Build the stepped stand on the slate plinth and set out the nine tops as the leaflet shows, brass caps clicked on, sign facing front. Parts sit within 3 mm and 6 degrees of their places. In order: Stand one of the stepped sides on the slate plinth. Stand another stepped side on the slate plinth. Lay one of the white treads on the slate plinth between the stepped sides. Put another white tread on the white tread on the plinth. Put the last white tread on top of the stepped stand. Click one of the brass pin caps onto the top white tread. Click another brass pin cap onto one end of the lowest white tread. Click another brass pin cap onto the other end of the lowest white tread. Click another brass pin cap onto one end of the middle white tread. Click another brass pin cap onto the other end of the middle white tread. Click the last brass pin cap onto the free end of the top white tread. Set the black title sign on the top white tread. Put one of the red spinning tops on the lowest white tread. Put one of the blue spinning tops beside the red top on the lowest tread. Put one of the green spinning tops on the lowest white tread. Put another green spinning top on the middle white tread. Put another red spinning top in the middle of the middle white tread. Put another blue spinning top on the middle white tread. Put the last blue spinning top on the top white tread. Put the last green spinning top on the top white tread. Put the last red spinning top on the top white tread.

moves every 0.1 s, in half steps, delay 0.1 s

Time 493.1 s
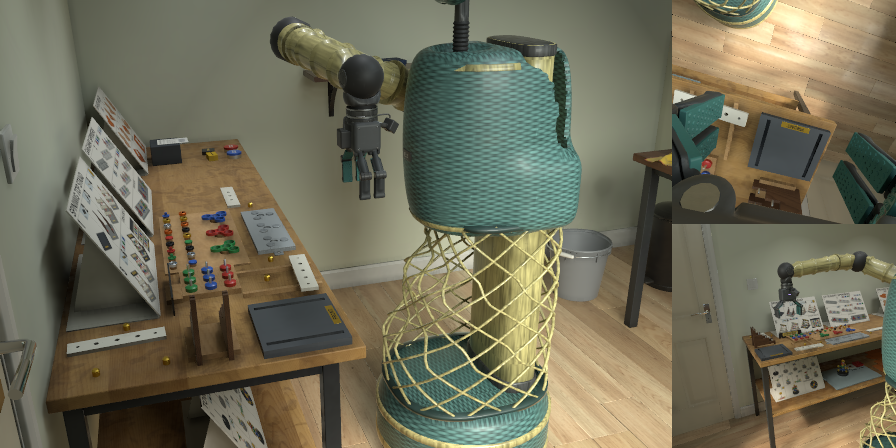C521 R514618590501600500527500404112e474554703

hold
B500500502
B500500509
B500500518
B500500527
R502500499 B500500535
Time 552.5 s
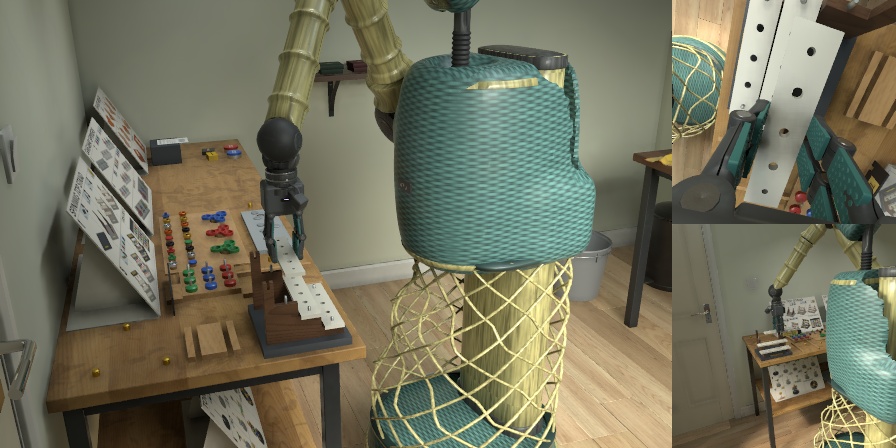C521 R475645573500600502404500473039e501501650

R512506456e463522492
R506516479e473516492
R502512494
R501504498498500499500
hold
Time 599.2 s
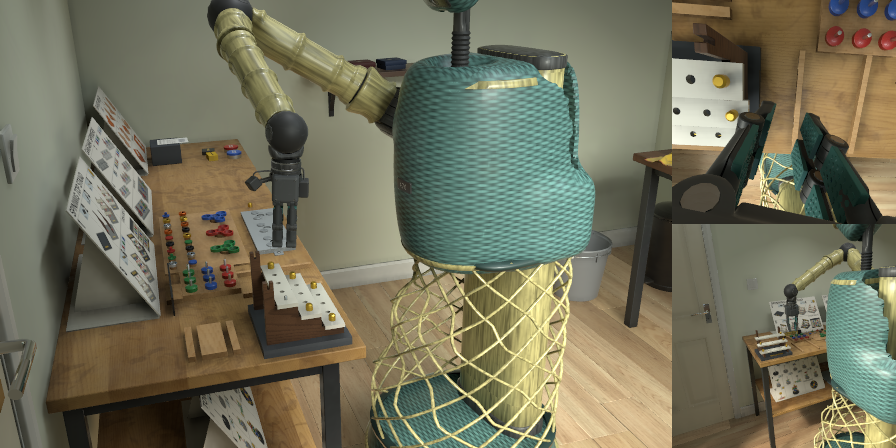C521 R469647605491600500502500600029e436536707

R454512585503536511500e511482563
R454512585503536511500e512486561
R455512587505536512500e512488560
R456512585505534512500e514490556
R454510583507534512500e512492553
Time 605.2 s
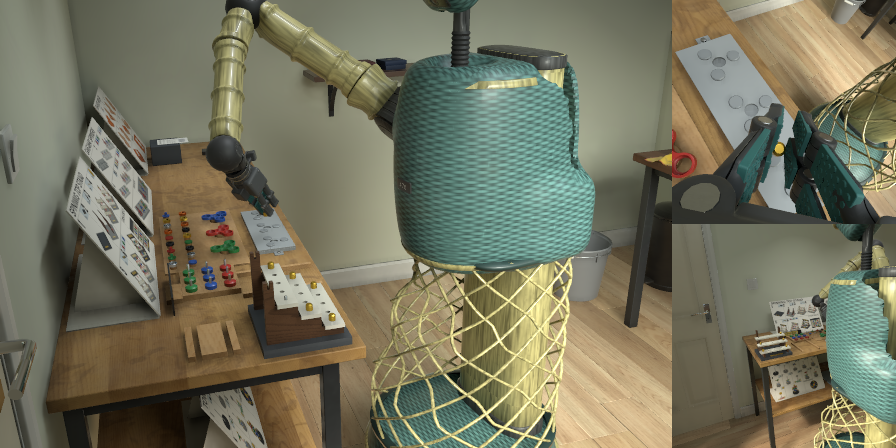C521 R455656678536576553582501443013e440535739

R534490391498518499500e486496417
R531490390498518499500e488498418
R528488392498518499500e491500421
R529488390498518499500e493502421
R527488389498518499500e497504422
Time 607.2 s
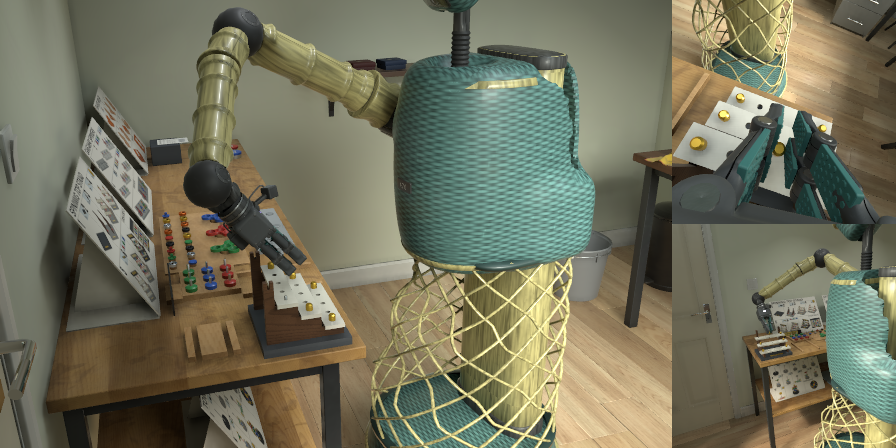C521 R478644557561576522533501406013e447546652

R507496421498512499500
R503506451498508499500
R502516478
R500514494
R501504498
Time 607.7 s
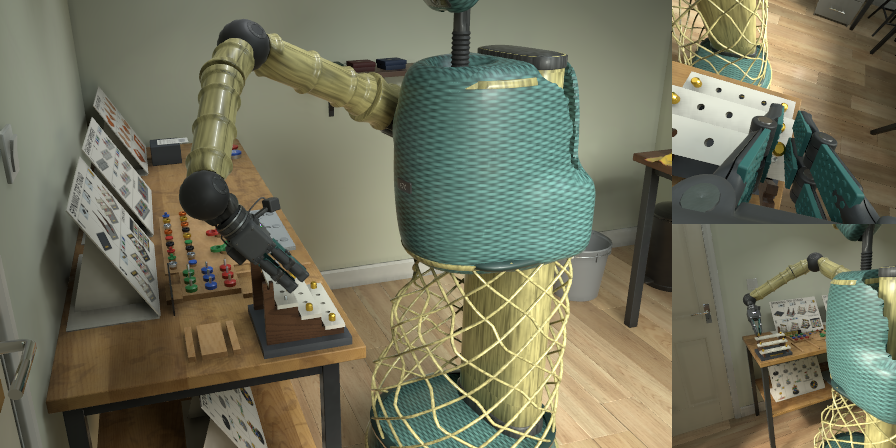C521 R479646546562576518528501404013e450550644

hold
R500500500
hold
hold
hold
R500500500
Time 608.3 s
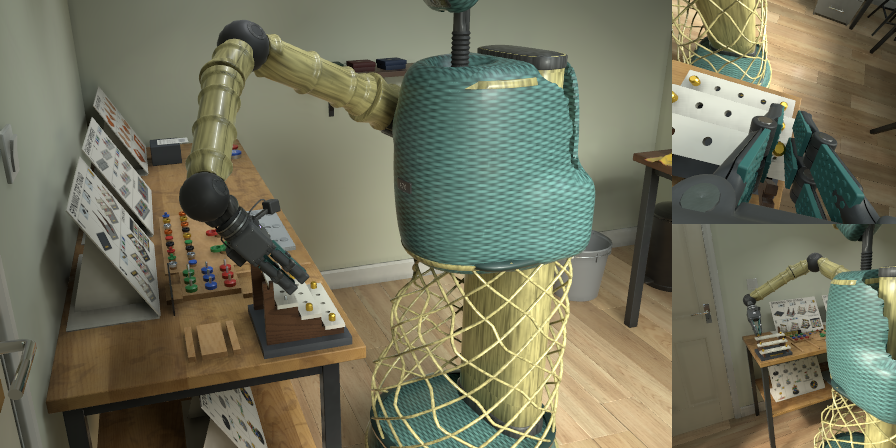C521 R479646546562576518528500404013e450550644

hold
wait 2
R492502498
R487508496
R490514497
R496518499
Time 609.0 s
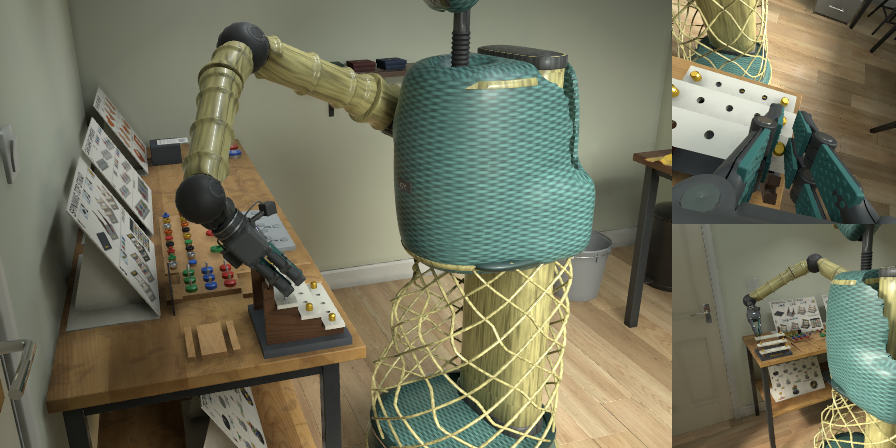C521 R477647545562576518527500404013e450552643

R500520500
R500522500
R499516502
hold
R500514500
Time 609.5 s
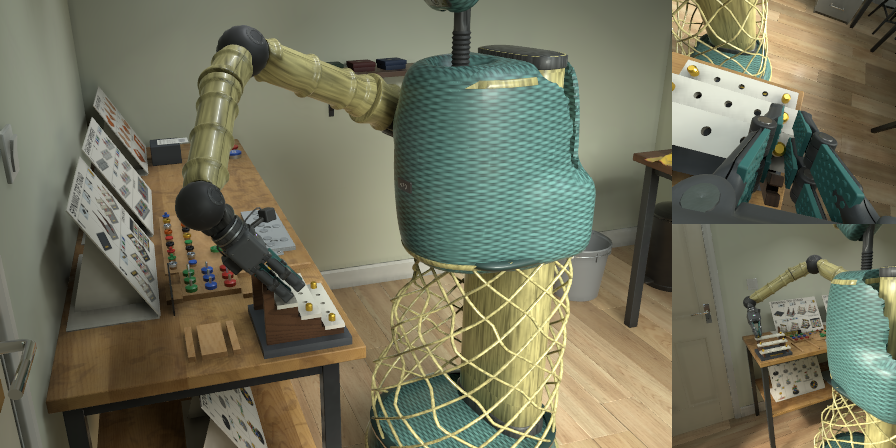C521 R477649545562576518528500404013e449553643

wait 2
R500508500
R500504500500500500512
R500502500
Re495504505
hold
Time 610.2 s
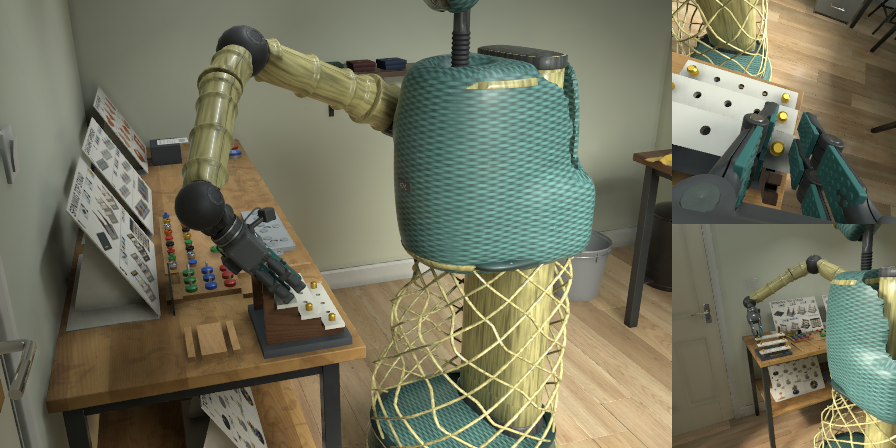C521 R477649545562576518528500404025e449553643

R499502502
R492492500
R481478495
R463456490
R447438487500502500500
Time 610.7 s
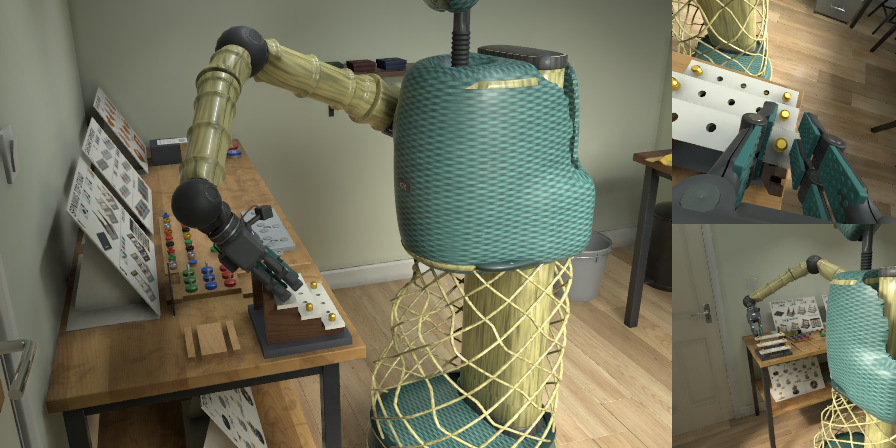C521 R474646544562576518528500404025e449552643

R434430490499506502500
R426432496498512506500e497482520
R427454509499520510500e490476537
R431476522499528512500e489466549
R443500532498532514500e490460557
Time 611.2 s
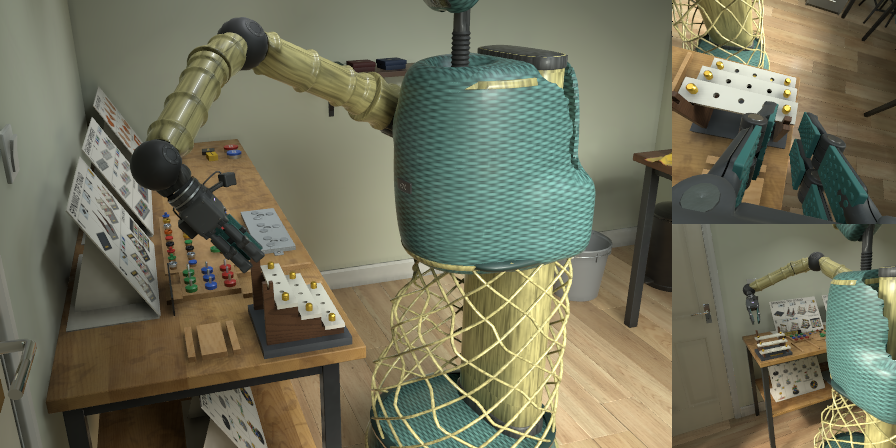C521 R455631544560580510516501401025e448546651

R456516538498534514500
R462524539500534515500
R462526541501534517500
R463526542501534517500
R463526542502534515500
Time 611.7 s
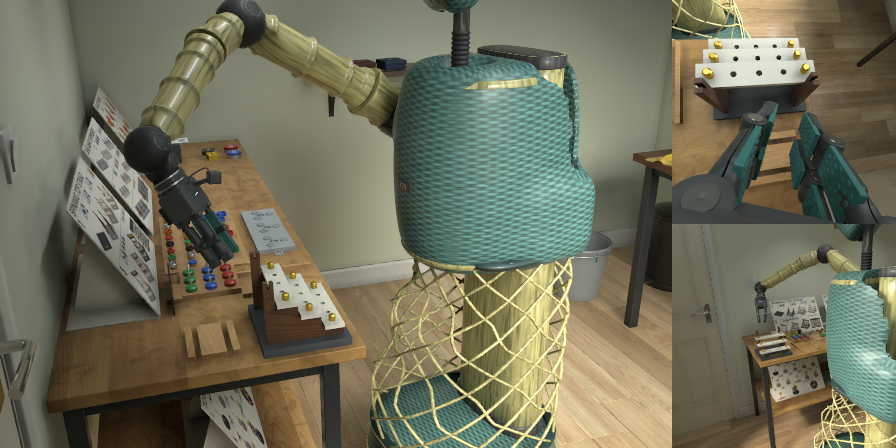C521 R443636554548587493483501401025e448535665

R462528541504534516500e509466534
R463528542506532516500
R463526542506532514500
R464526540506534514500
R463528542508534515500
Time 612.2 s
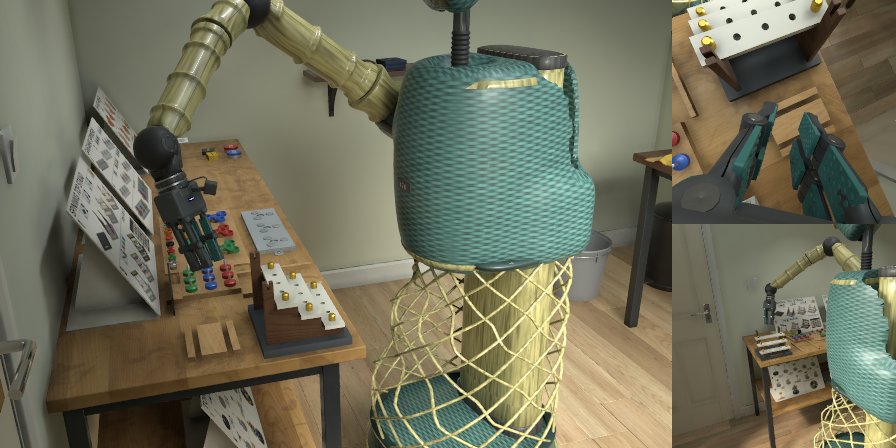C521 R433644566532593484453501412025e452526671

R463526542509534513500
R463526542509534513500
R463528542511534513500
R463526542511534511500e529482477
R464526540512532510500e528488475
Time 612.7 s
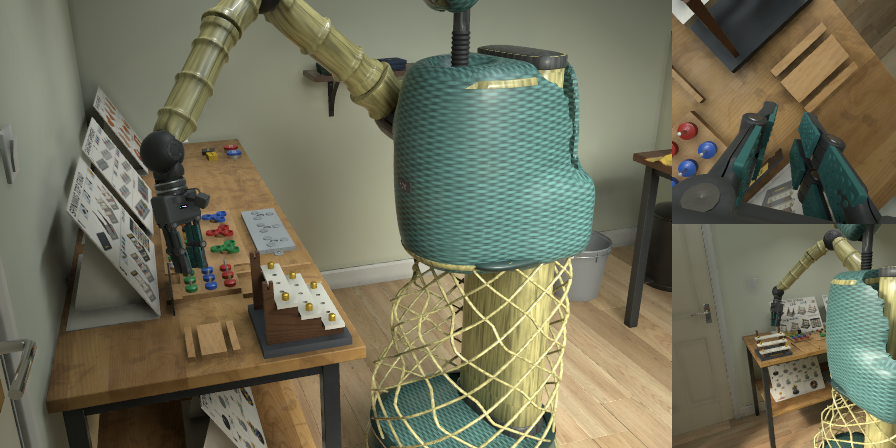C521 R422652577515598484427500432025e460519668

R463528542514532510500e530490467
R463528542514534510500
R466526540514534510500
R468526541514532508500
R469524537513528506500
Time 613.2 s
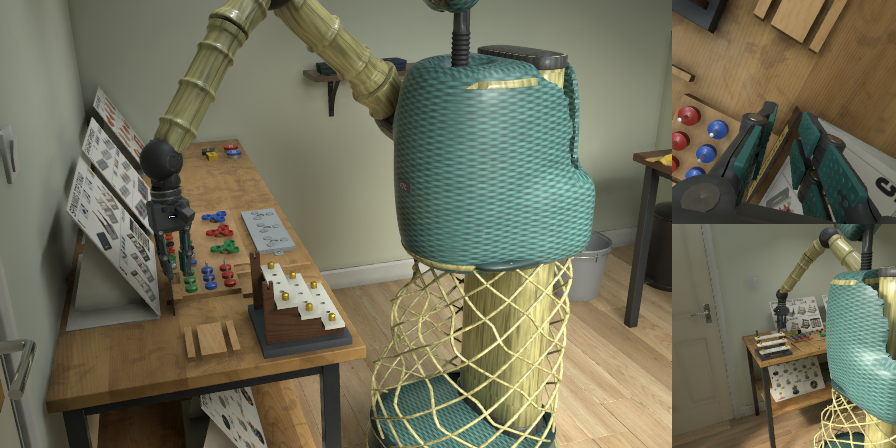C521 R412659589503600494409500459025e467518658

R475522528510522503500
R485524517506514502500
R493524509503508503500
R499516502
hold
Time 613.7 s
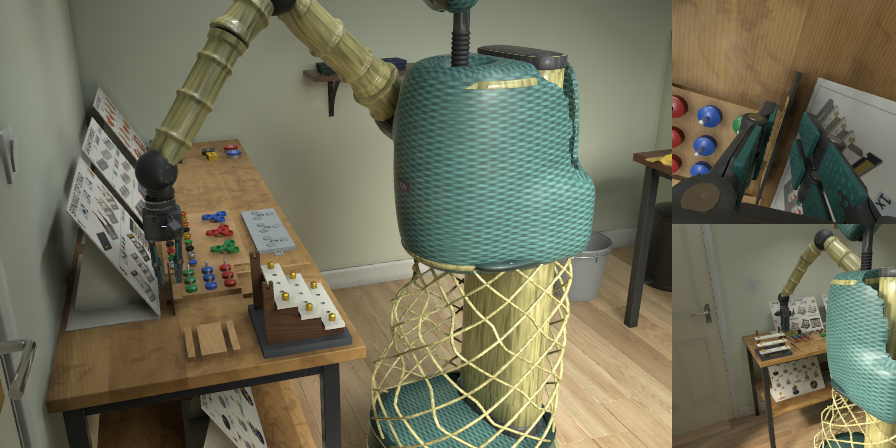C521 R408666594500600500404500473025e468521652

hold
hold
hold
hold
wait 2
R502514499
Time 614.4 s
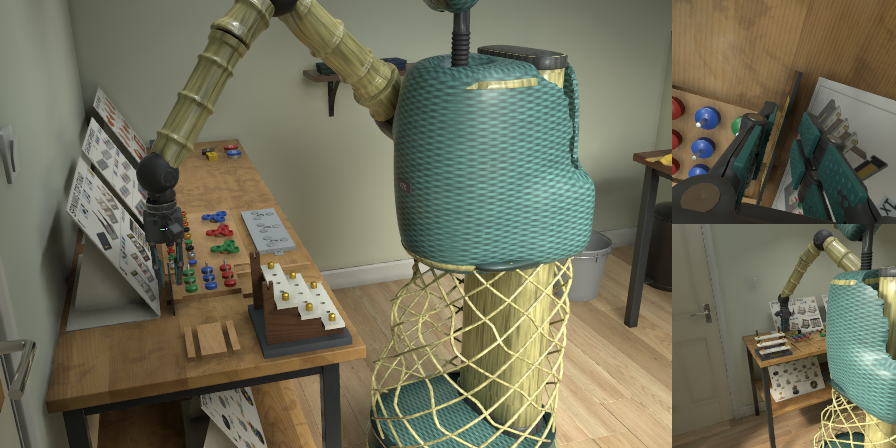C521 R408666594500600500404500473025e468521652

R502528499501500498500
R500534500
R500532500e485518496
R502518501
hold
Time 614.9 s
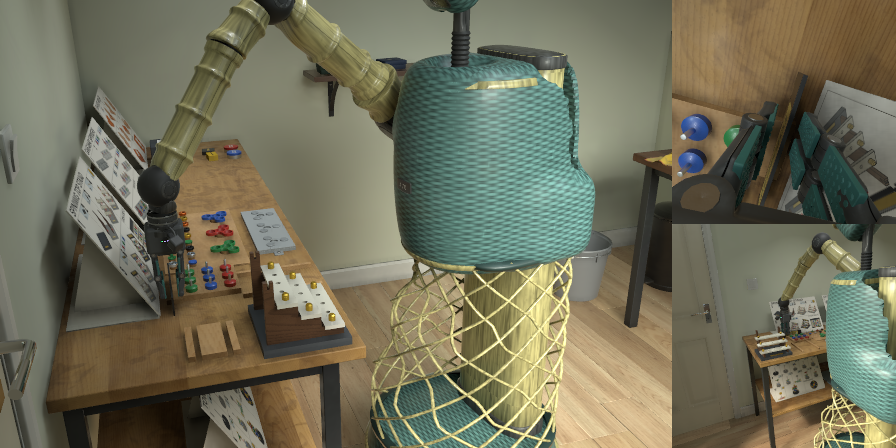C521 R408673594501600500404501473025e465525650

hold
R500500500500500500475
hold
hold
hold
R500496500
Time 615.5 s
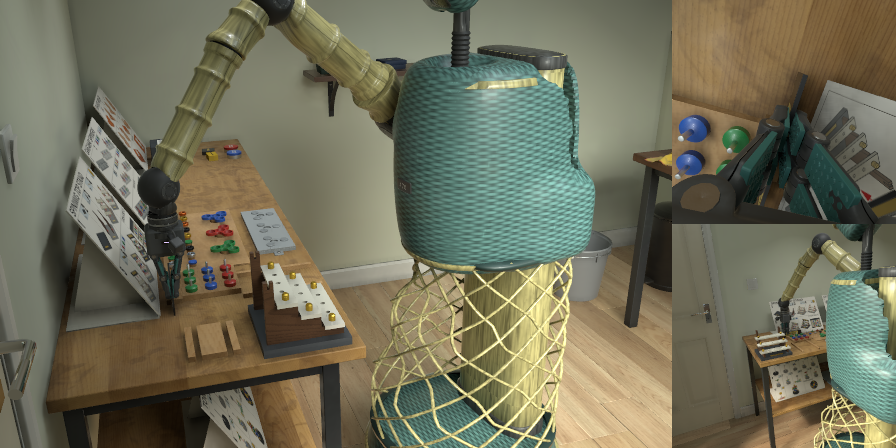C521 R408673594501600500404501473003e465525650

R500486500
R502472499
R510452493
R523438484
R545438467
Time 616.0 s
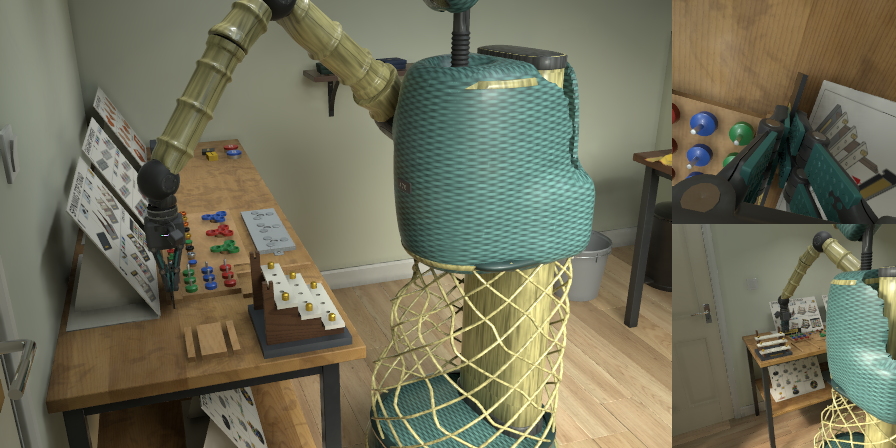C521 R409666593500600500404500473003e470519652

R561448451e550468485
R570456443e553472480
R572458441e556474478
R574456444e558476479
R576456444e544478491
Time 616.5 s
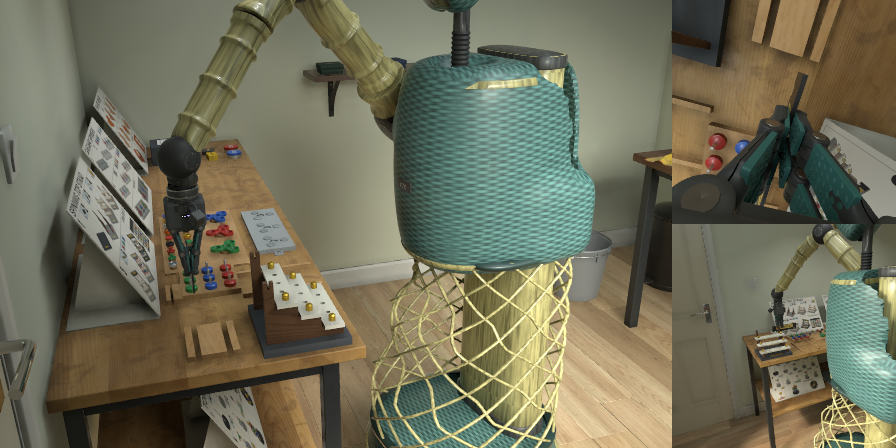C521 R427652580500600500404500473003e486511646

R576458442e526482503
R572458443e514484510
R572458443e507488512
R572456443e510490507
R572456443e511492505
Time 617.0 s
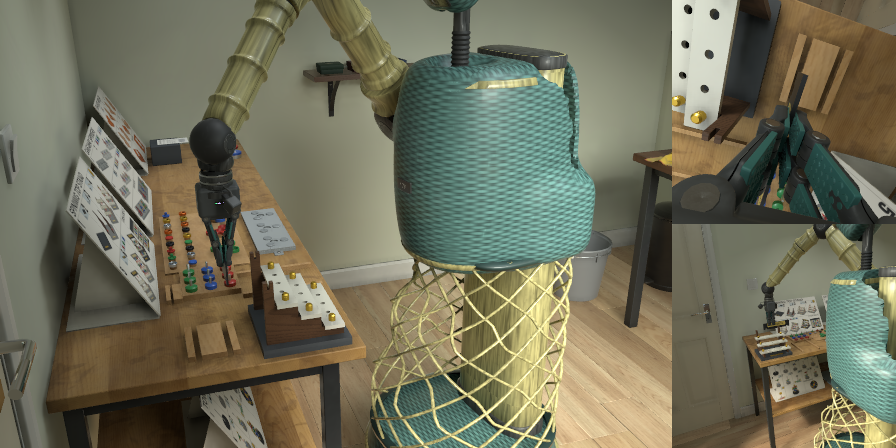C521 R447640564500600501404500473003e492507647

R571460445e508494502
R558470456e499498502
R543480466e491502504
R524498480e490506499
R511512491e493508494
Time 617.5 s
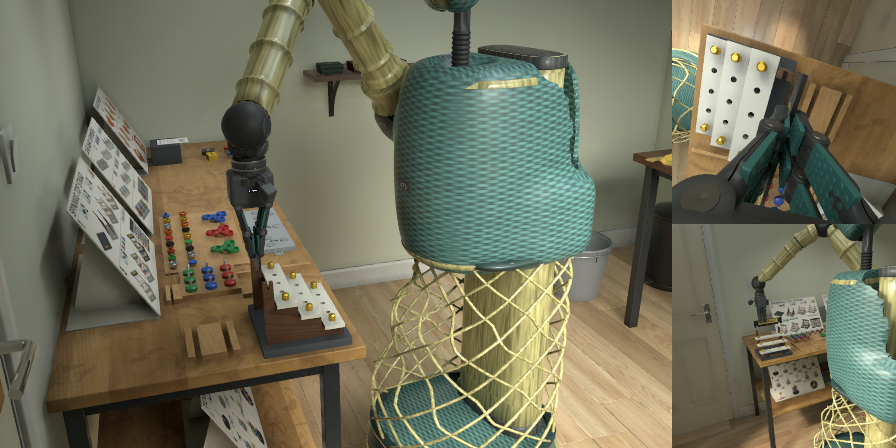C521 R463632552500600500404500473003e492507647

hold
R500502500
R499500502
hold
hold
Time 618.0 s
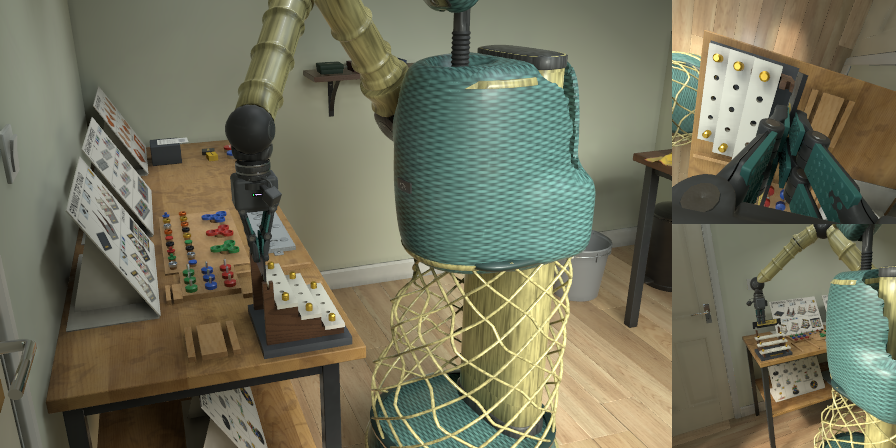C521 R464634551501600500404501473003e491508646

hold
R506504502
R512510503
R510514501501500498500
R504514499
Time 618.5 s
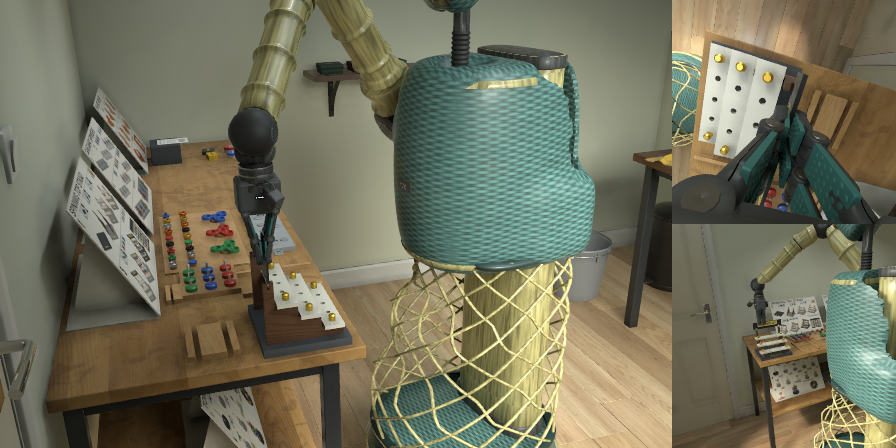C521 R465636552501600501404501473003e492508646

R500520500
R500524500
R500522500e487512496
R500520500e479512500
Re485508500
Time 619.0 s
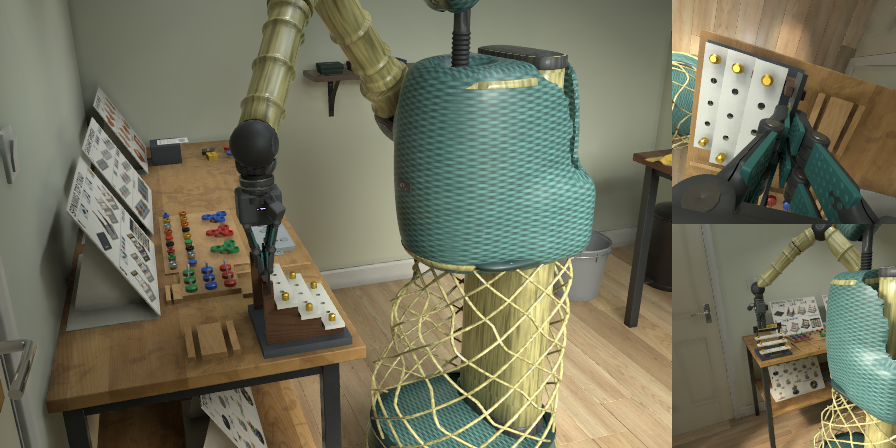C521 R465642552501600501404502473003e489511644

R500502500
hold
hold
R500502500500500500512
hold
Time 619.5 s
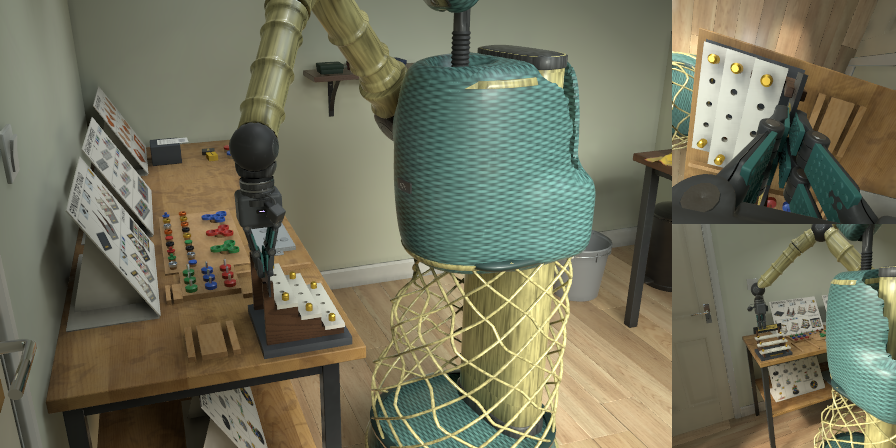C521 R465642552501600501404501473009e488511644

hold
hold
R499496502
R500486500
R502474501
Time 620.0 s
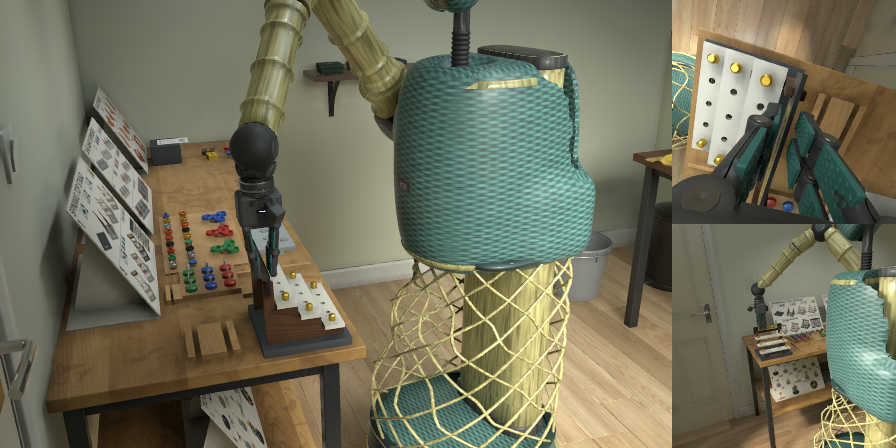C521 R465641552501600501404501473018e489511645

R502458509500496500500
R505450520500492500504e502476536
R512468539500484500500e495474546
R519496559500476500500e490476549
R521512574500470500500e485476554
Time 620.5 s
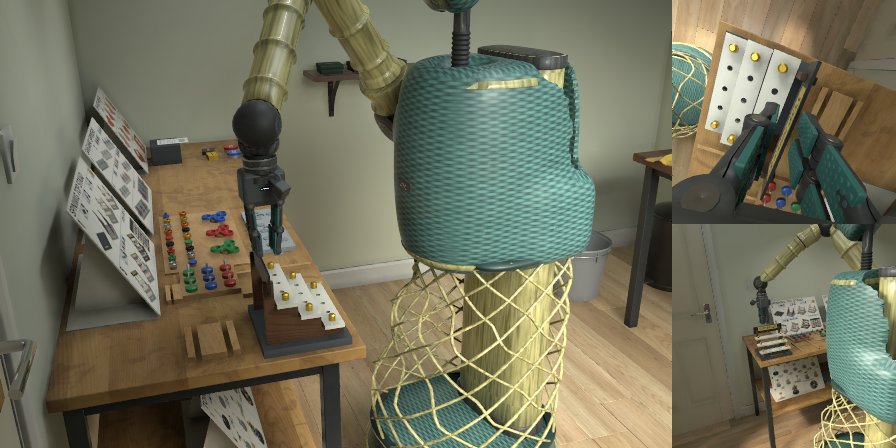C521 R467633560501600500408501462022e489504655

R524518584502466501500e481480559
R526520586502464501500
R524522586500464500500
R520522584500464500500
R515520581502464499500e474492557
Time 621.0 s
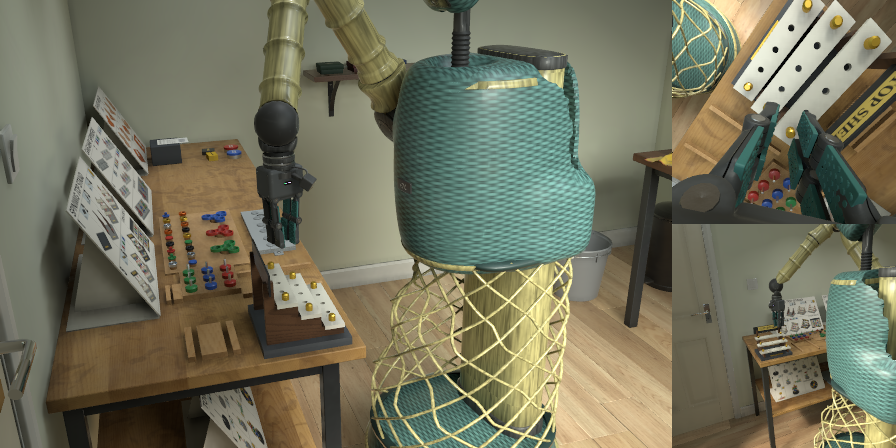C521 R474639583500600500426500433022e485499671

R506520576502466499500e467498557
R496522574500464500500e465502557
R487520569500464500500e464506554
R480520565502464501500e462510554
R466522561502466501500e456516552
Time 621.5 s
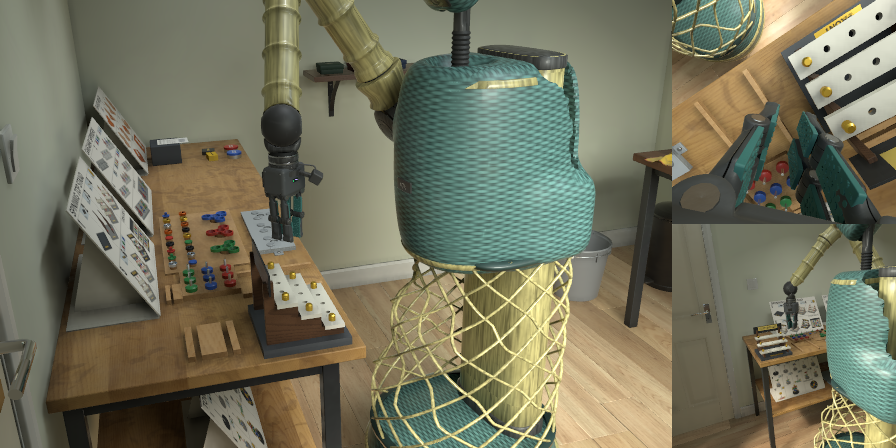C521 R472644603500600500453500412022e475500687

R457522557502466501500e454522554
R448522552502464501500
R441520548500464500500
R432520543500464500500e444538559
R423522539502464501500e443542557
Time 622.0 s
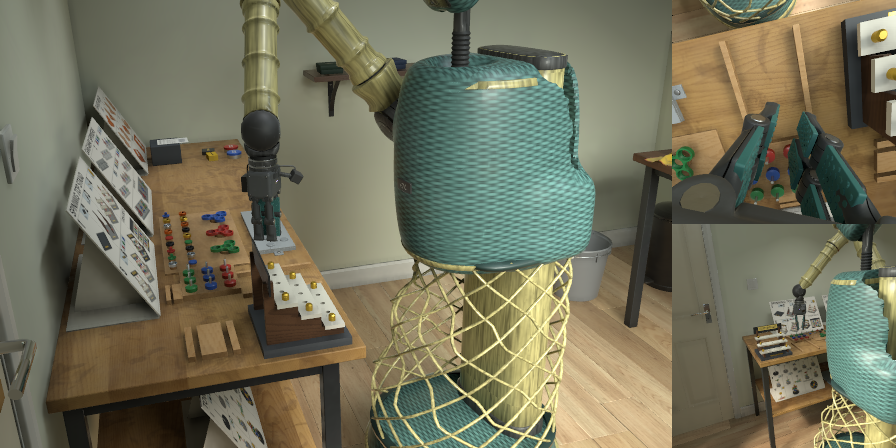C521 R457650617500600500485500401022e461508703

R419522538502466501500e447544556
R419522538499466502500e453546557
R419520536499466502500e456546554
R424524535501466502500e459546549
R439538527501474502500
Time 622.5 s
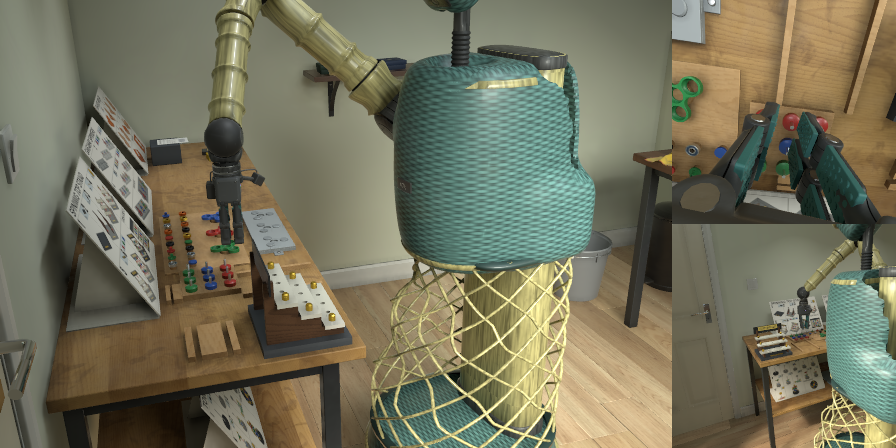C521 R435656627500600500518500402022e447521719

R458552517500482500500
R479546509500490500500
R495534503
R500516500
hold
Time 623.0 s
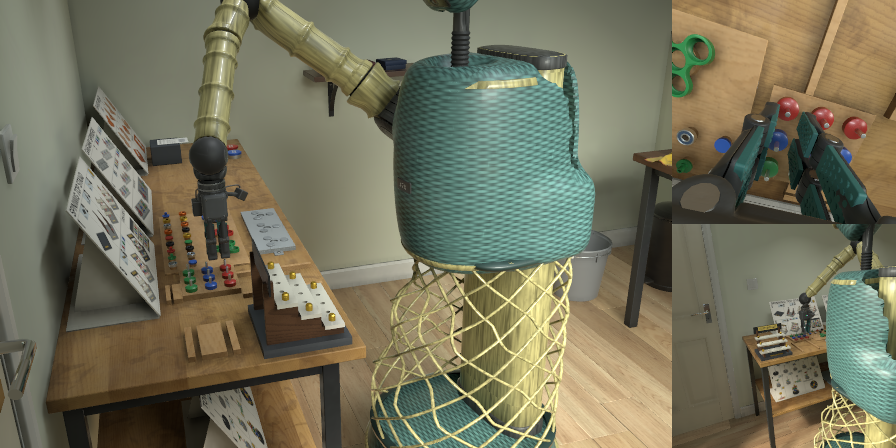C521 R429667630501600500527500404022e442528718

hold
hold
R502512499
R502522499e491512489
R502528501e489514489
R499524502e491512489
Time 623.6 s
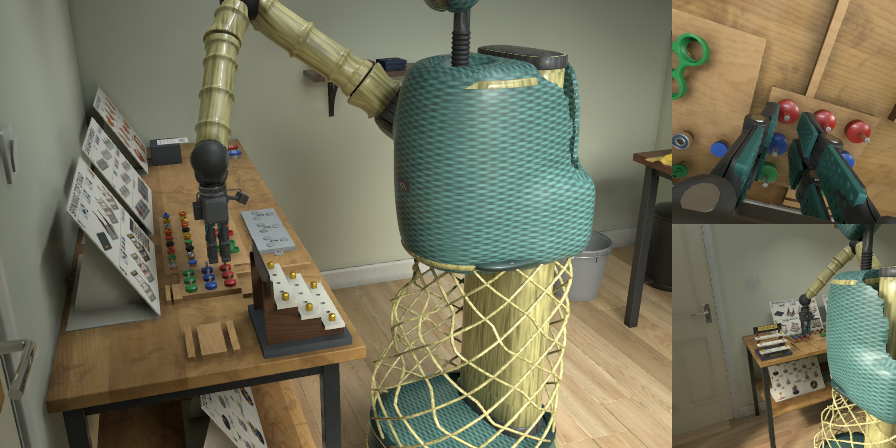C521 R429670630500600500527500404022e440529716

R502514501e496508493
hold
hold
R500500500500500500478
hold
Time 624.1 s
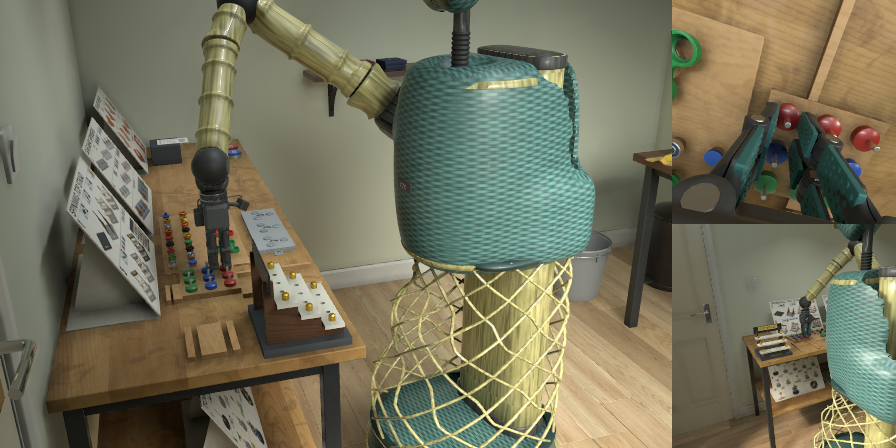C521 R429673630500600500527500404022e440530715

hold
hold
hold
hold
R500484500
R502468499
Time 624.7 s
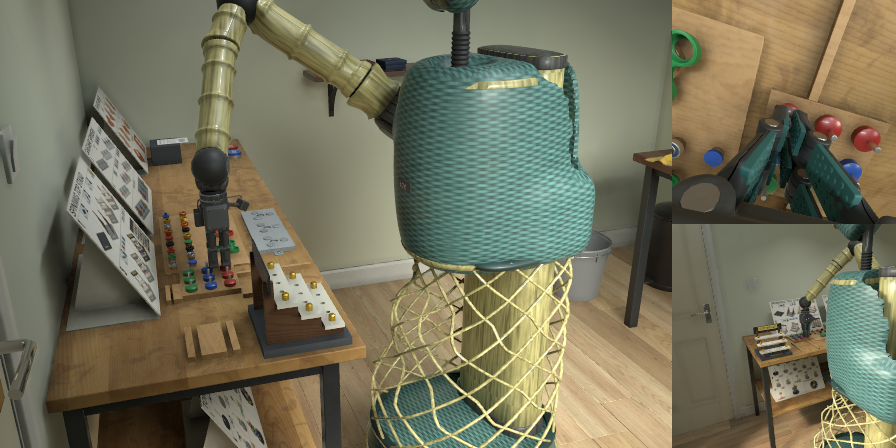C521 R429673630501600500527500404005e440530716

R507454498500494500500
R516450496500488500500e514484525
R527464491500478500500e508492517
R537484487502468501500e500498500
R544494483502462501500e498502493
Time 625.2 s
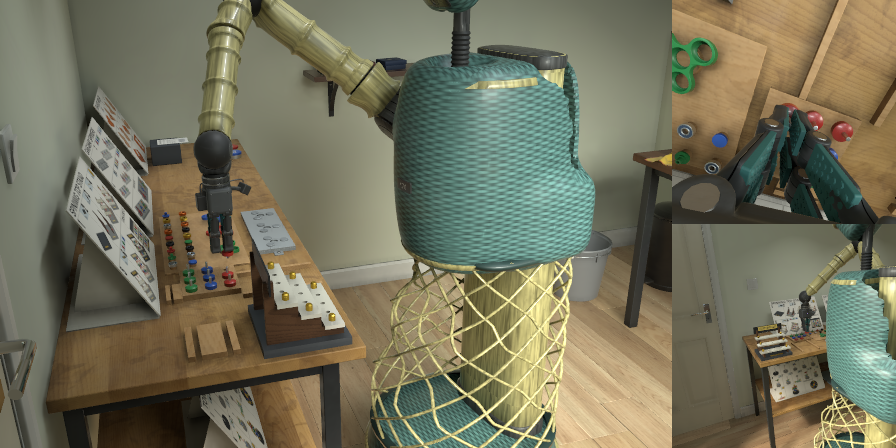C521 R433662629500600500539500408005e443526720

R549494482500460500500
R550494485501458498500
R550494485501458498500
R550496483500458500500e496504493
R549494482500458500500e496506493
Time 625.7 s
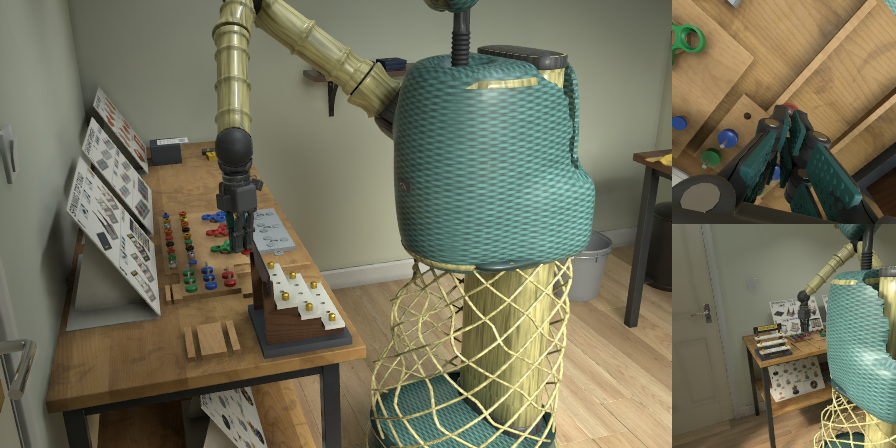C521 R446661624500600501571500430005e443526717

R550494485500458500500e497504489
R549492482500458500500e495504488
R549492482501458498500
R549494482501460498500
R547494480498458499500
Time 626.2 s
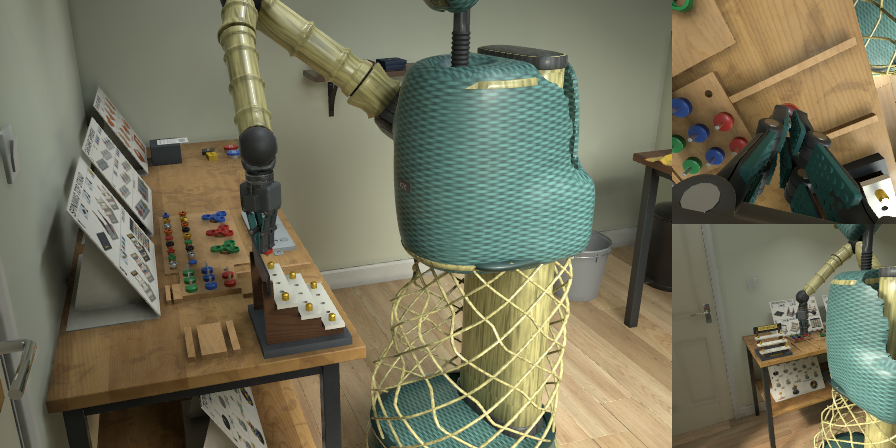C521 R460659620500600501593500464005e442527712

R546494477498458499500
R542494476500458500500e492510477
R540494474500458500500e490514475
R539494473501460498500e493512473
R539494471501458498500e496510470
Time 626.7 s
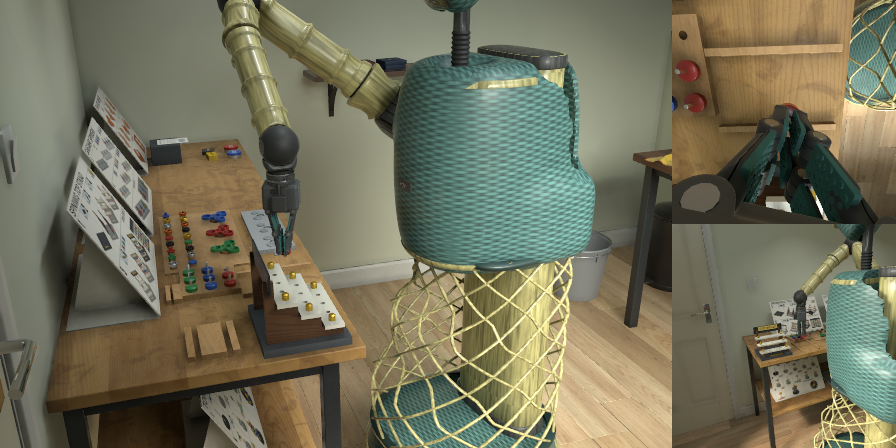C521 R472657614500600500600500503005e441529705

R536494468500458500500e495510467
R532494467500458500500e495512467
R532494467500458500500e495514467
R531494465500460500500
R529494462500460500500
